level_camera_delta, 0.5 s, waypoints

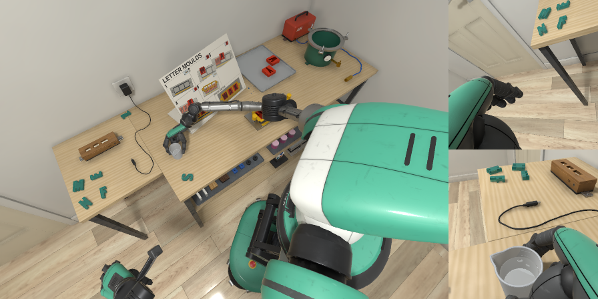R -231 881 476, 2 80 -59, -100 1 -2, 43, tips 15 18 124, 23 75 125, 6 76 125, -10 40 60, -21 40 54. L -284 742 -12, 0 100 0, 93 0 -37, 96, tips 15 12 123, 21 -106 124, 4 -106 125, -13 -107 122, -28 -104 102. Base. Camera 1713, -1 88 48, 100 1 0

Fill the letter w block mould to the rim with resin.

R518459511500500500483t501511498i500493499m500495499r500501497l500502497 L500500500 B500500500
